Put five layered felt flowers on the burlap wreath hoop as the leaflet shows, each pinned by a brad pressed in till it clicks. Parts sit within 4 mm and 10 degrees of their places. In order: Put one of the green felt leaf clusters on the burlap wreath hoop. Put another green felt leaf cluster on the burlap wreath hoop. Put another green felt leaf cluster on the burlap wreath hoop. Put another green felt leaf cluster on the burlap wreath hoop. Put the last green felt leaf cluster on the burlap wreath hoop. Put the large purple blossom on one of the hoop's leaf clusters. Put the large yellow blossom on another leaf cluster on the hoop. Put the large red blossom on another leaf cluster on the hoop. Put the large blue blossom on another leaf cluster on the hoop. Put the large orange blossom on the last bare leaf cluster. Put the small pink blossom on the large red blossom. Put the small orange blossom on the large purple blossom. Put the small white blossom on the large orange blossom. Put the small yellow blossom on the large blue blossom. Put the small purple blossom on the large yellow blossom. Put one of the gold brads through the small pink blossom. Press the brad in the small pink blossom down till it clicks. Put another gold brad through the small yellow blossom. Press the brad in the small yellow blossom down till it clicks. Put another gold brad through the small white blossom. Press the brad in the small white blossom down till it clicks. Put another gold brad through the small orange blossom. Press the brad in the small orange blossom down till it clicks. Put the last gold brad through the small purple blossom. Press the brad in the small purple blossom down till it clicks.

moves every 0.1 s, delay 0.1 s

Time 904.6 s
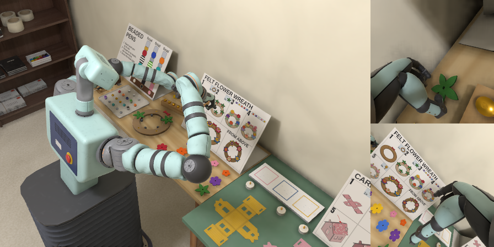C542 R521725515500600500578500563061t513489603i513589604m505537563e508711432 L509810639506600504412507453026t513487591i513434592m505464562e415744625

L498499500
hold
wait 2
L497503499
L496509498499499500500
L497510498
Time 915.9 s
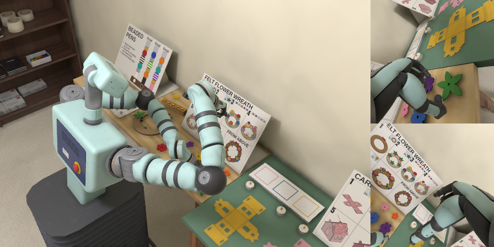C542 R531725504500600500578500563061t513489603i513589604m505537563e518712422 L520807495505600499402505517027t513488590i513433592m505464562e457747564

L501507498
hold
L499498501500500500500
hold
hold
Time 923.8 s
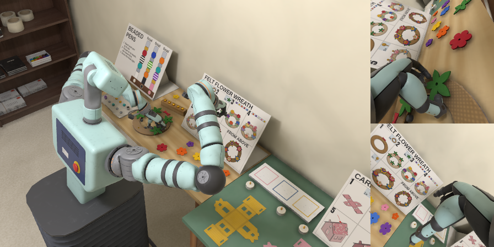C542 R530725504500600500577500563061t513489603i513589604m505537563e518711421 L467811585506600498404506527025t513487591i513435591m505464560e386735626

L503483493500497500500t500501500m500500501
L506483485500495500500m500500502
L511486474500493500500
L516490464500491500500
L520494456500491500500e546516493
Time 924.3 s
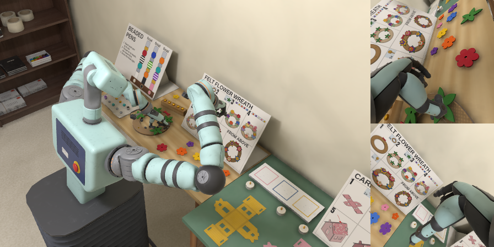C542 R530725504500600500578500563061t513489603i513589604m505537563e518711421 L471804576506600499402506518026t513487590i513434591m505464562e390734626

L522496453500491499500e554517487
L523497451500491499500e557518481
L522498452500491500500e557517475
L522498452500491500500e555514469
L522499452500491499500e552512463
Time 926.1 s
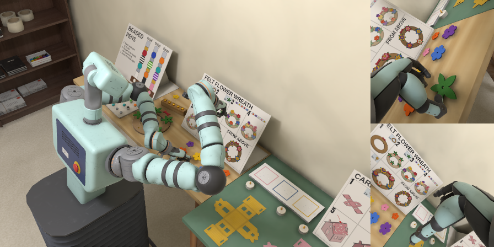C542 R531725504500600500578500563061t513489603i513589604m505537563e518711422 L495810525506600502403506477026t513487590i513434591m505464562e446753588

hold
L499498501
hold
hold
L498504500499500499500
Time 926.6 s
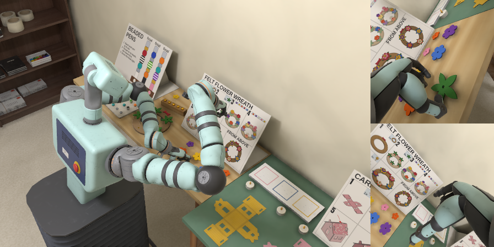C542 R531725504500600500577500563061t513489603i513589604m505537563e518711422 L495810525506600501403506477026t513487590i513434591m505464562e446753589

L498509500
L498509501
L499507500
L499506500
L498504500
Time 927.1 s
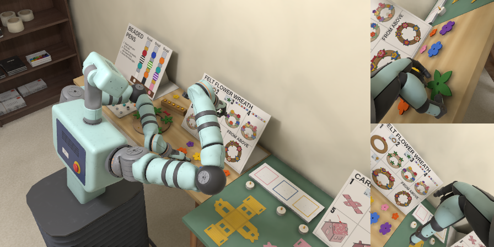C542 R531725504500600500577500563061t513489603i513589604m505537563e518711422 L495815525507600501403507477026t513487590i513434591m505464562e445756589

hold
L499501500t500498500i500503500
Lt500496500i500505500
Lt501496500
Li501505500
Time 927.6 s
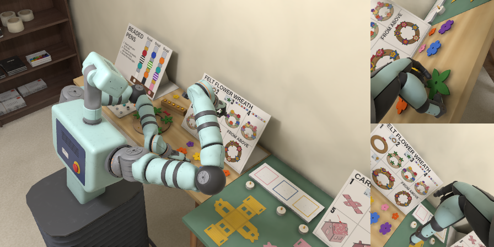C542 R530725504500600500577500563061t513489603i513589604m505537563e518711422 L495815525506600500403506477023t513486590i513437591m505464562e445757589

Li501505500
Li501505500
Li500501500
Lt500500501i500501499m500500499
L499499500m500500498
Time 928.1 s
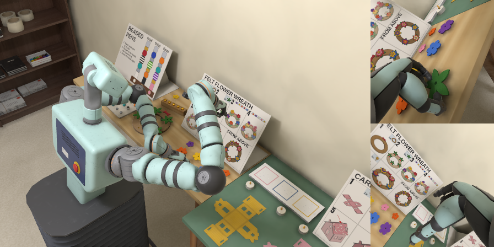C542 R531725504500600500577500563061t513489603i513589604m505537563e518711422 L495815525506600500403506477019t513484590i514441592m505464562e445757589

L499495500t500499500i500503499
L499490501m500500498
L498485502500502499500e501488504
L497481505500503500500
L495478514500504500500
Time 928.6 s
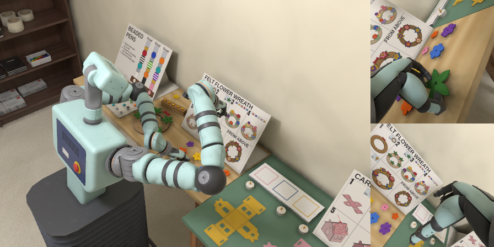C542 R531725504500600500577500563061t513489603i513589604m505537563e518711422 L495811526507600500402507479018t514483590i514442591m505464560e445755590

L493479525500506500500
L491484535500506500500
L490489542500506500500
L489494545500506500500
L488497545500506500500
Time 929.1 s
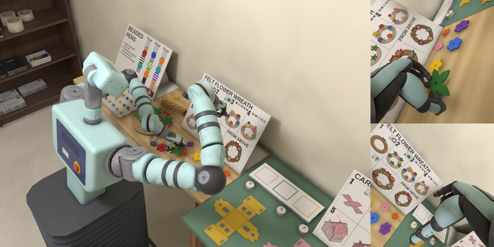C542 R531725504500600500577500563061t513489603i513589604m505537563e518711422 L491803543507600500401507490018t514483590i514442591m505464560e434747605

L486498545500506500500m500500499e459488528
L484498544501506500500
L480499542500507500500
L475499540500506501500
L469499536500506501500
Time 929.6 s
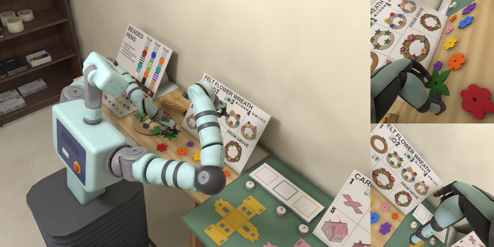C542 R531725504500600500577500563061t513489603i513589604m505537563e518712421 L483803568507600499400507502018t514483590i514442591m505464559e410741621

L466499532500506500500
L462498528500506500500
L460498524500506501500e453479502
L459499522500506501500
L459499521500506500500
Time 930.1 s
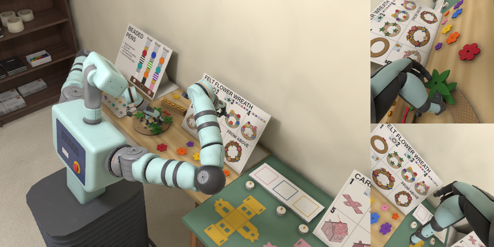C542 R530725504500600500577500563061t513489603i513589604m505537563e518712421 L463802584507600499401507514018t514483590i514442591m505464559e383732626

L462500519500506500500
L466500516500506501500
L474499513500506501500
L482499509499504501500
L490499504500502501500
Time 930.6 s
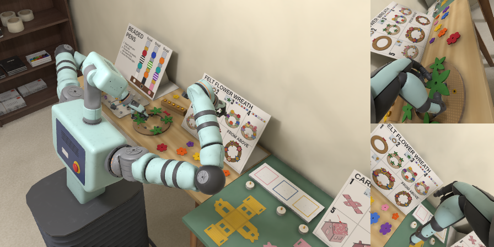C542 R530725504500600500577500563061t513489603i513589604m505537563e518712421 L445802594507600498403508525018t514483590i514442591m505464559e361723621

hold
hold
hold
hold
hold
L500500498
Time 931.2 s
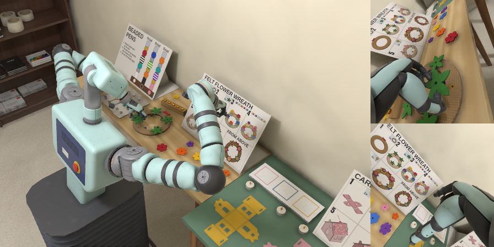C542 R530725504500600500577500563061t513489603i513589604m505537563e518712422 L444802594507600498404507526018t514483590i514442591m505464559e359722621

hold
L499499499
hold
hold
L499507496
L500515493
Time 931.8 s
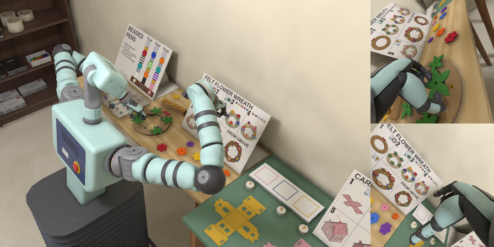C542 R530725504500600500577500563061t513489603i513589604m505537563e518712422 L444802594506600498404507526018t514483590i514442591m505464559e359722621

L500517494
L499517496
L499512498
L499507499
hold
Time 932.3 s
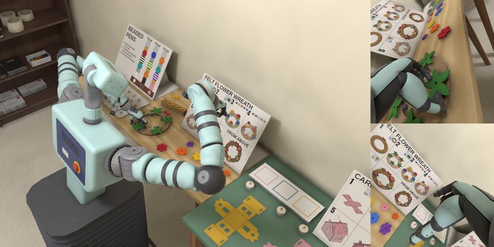C542 R530725504500600500577500563061t513489603i513589604m505537563e518712422 L444811592506600498404507526018t514483590i514442591m505464559e362729623

hold
hold
L500499499i500501500
Li500501500
Lt500501500i500499500
L499499499t500502500i500498500
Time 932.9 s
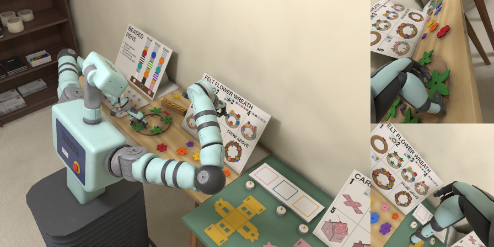C542 R530725504500600500578500563061t513489603i513589604m505537563e518712422 L444812592506600498404507526018t514483590i514441592m505464559e363729623

Lt500503500i500497500
Lt498504500
Lt499503500
Lt500503500
L499497500
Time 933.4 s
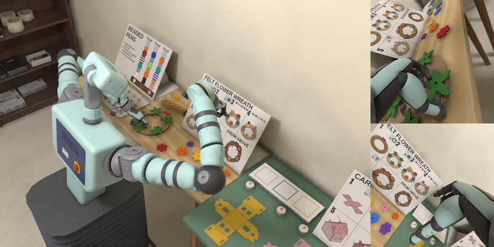C542 R530725504500600500577500563061t513489603i513589604m505537563e518712422 L444812592506600498404507526023t512486590i514438592m505464559e362729623

L499492500t501502500
L501487497t500505502i499492500m500500501
L505483494500501500500t501505502i499491501m500500502
L512483488t500503501m500500503
L520486480
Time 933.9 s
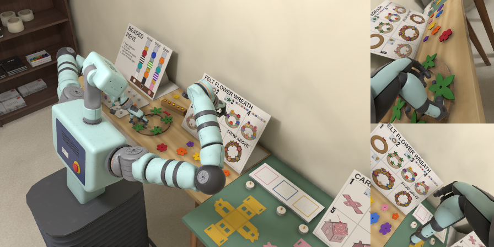C542 R530725504500600500578500563061t513489603i513589604m505537563e518712422 L445807591506600498404507527031t513491592i513432592m505464560e362727622

L528489472500501501500t499500500e537508509
L535493466e549513509
L538496464e554517506
L538498463e557518501
L538498462501501499500
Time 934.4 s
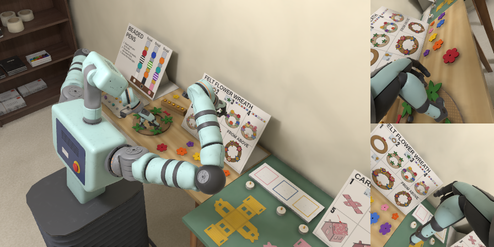C542 R531725504500600500578500563061t513489603i513589604m505537563e518711421 L461803575505600498404505528033t513492592i513429593m505464562e384732626

L538498462
L538498463
L537499463500501500500
L538498463
L538498463e548505473
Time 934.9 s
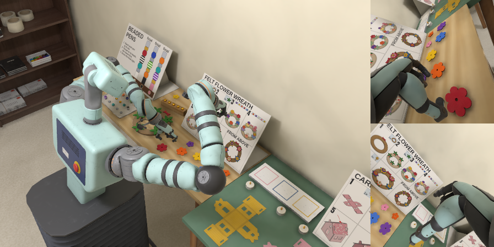C542 R531725504500600500578500563061t513489603i513589604m505537563e518712422 L482803555504600499405504529033t513492592i513429593m505464562e415739619

L538499463e545503469
L538499463500501499500
L538498464
L538498464
L538499464500501500500
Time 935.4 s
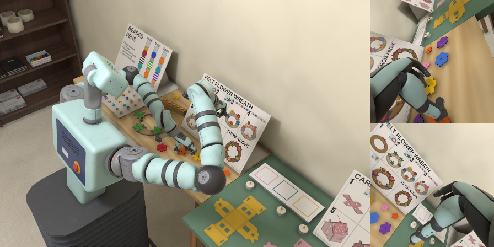C542 R531725504500600500578500563061t513489603i513589604m505537563e518711421 L504803534504600499405504531033t513492592i513429593m505464562e439741601

L538498464
L538499464
L537501464
L534504468500501498500
L528507474
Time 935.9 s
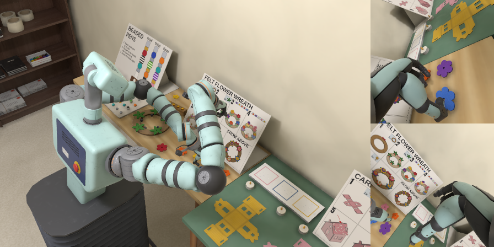C542 R531725504500600500578500563061t513489603i513589604m505537563e518711422 L525804513502600499405502532033t513492592i513429593m505464562e454744576

L520510482
L511512490500500499500
L505510497
L501504500
L499500501
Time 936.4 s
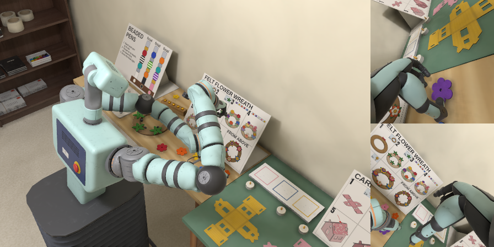C542 R531725504500600500578500563061t513489603i513589604m505537563e518711422 L535810503502600499406502533033t513492592i513429593m505464562e457749559

hold
hold
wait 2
L498498501
L498497501
hold
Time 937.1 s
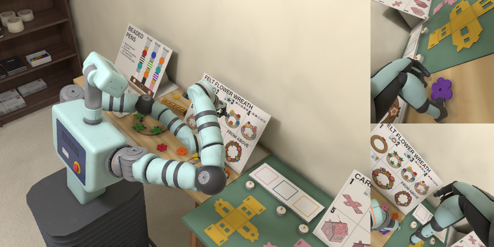C542 R531725504500600500578500563061t513489603i513589604m505537563e518711422 L535810504503600499405503533033t513492592i513429593m505464562e457750559

hold
hold
L497505501
L497510501499501500500e499505499
L497509500
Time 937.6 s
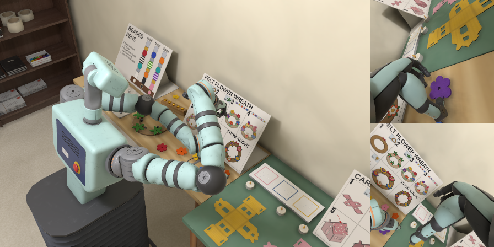C542 R531725504500600500577500563061t513489603i513589604m505537563e518711422 L535812504503600499406503533033t513492592i513429593m505464562e457750560

L498507500500500499500
L498506500
L498504500
hold
Lt501495499i500505499
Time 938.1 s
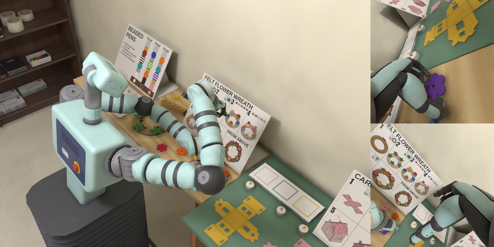C542 R530724504500600500577500563061t513489603i513589604m505537563e518711422 L534815504503600499406504533032t512491591i513429593m505464562e457752559

hold
hold
Lt501495500i500504500
Lt500499500i500502499
Lm500500499
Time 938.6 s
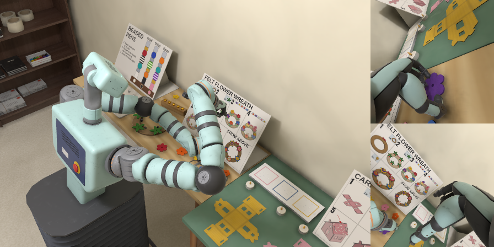C542 R530725504500600500577500563061t513489603i513589604m505537563e518712422 L534815504503600499406503533026t512488590i513434592m505464562e457752559

L499499500t501498500m500500498
L499494500i500502500
L499492500m500500498
L498494501
hold
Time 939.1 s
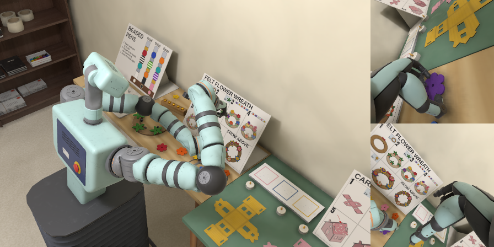C542 R531725504500600500578500563061t513489603i513589604m505537563e518711422 L535814504503600499406504533026t513487591i513434592m505464560e457751559

L498497500
hold
hold
L497491501500499500500
L495482504
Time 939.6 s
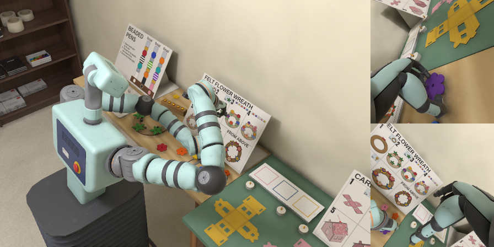C542 R531725504500600500577500563061t513489603i513589604m505537563e518711422 L534813504503600499406504533026t513487591i513434592m505464559e457751560

L489479511500498500500
L483480517
L480484522500498501500
L478489524500497501500
L477493525e490491530
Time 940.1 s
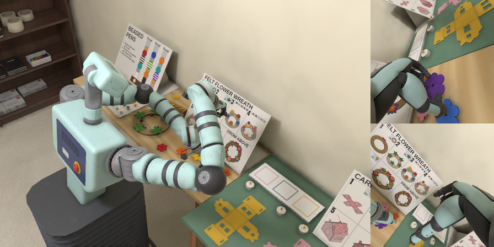C542 R531725504500600500577500563061t513489603i513589604m505537563e518711422 L527804513504600499404504529026t513487591i513434592m505464559e455745572

L477496525500498501500
L477498525500498501500
L477499525500498500500
L476499526500498501500
L476499526501498501500
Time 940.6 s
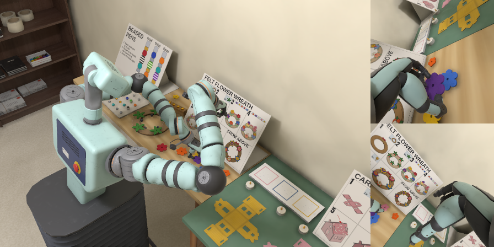C542 R531725504500600500577500563061t513489603i513589604m505537563e518711422 L516803526504600498403504525026t513487591i513434592m505464559e448742589

L477499525500498501500
L477500525500498501500
L477500526500498501500e480496522
L477499526500498500500e479495521
L477499525500498500500
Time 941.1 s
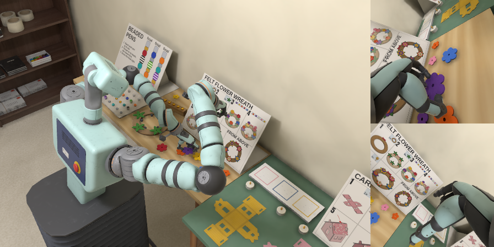C542 R531725504500600500577500563061t513489603i513589604m505537563e518711421 L504803541504600499402504522026t513487591i513434592m505464559e437741603

L477499525500498501500
L477499525501498501500
L477499525501498500500t499498499m500500499
L477499525500498500500
L477499525500498501500
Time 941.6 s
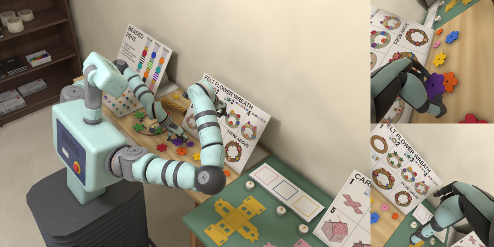C542 R531725504500600500577500563061t513489603i513589604m505537563e518711421 L492803555504600499402504518025t513487590i513434592m505464559e424739614

L477499525500497501500
L477499525
L477498525500498500500
L478499525500498500500e470491509
L478499524500498501500
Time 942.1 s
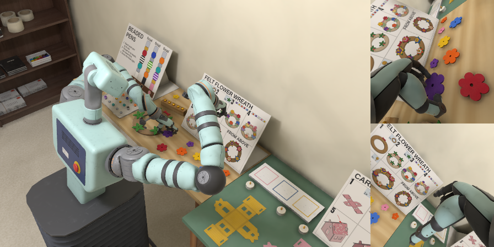C542 R531725504500600500577500563061t513489603i513589604m505537563e518712421 L480803569504600499401504513025t513486590i513434592m505464558e406737622

L478498524500498501500
L477499525500498500500
L477499525500498500500
L477499525500498500500
L478499525500497500500
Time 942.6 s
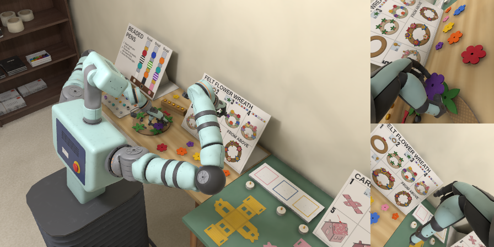C542 R531725504500600500577500563061t513489603i513589604m505537563e518711421 L468803583504600499401504510025t513486590i513434592m505464558e388733626

L478499524
L478499524501498501500
L478499524501498501500
L477499524500498500500
L477499525500498500500
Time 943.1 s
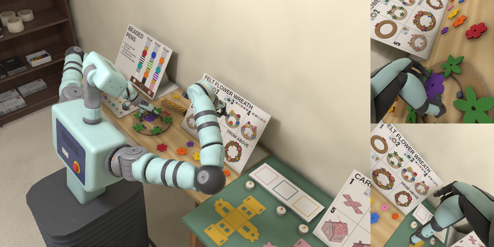C542 R530725504500600500577500563061t513489603i513589604m505537563e518711421 L456803597504600500400504505025t513486590i513434592m505464558e371728625

L478499525500498500500
L479498524500497500500
L478499524
L481499520500498501500
L486499515
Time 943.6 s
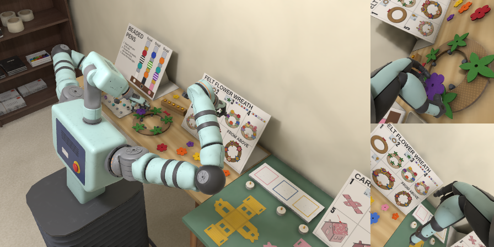C542 R530725504500600500577500563061t513489603i513589604m505537563e518711421 L444803611504600500400504501025t513486590i513434592m505464558e358722620

L492499508
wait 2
L500498499
hold
L500499499
L500504498
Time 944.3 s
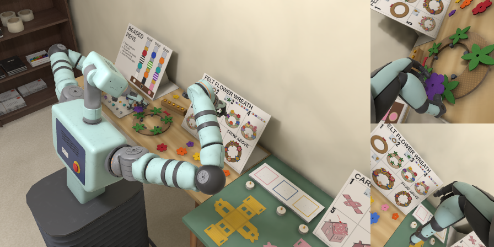C542 R530725504500600500577500563061t513489603i513589604m505537563e518711421 L441803615503600500400503500025t513486590i513434592m505464558e355721619

L500510497501499499500
L500513497
L500512498
L500509499
L499505499
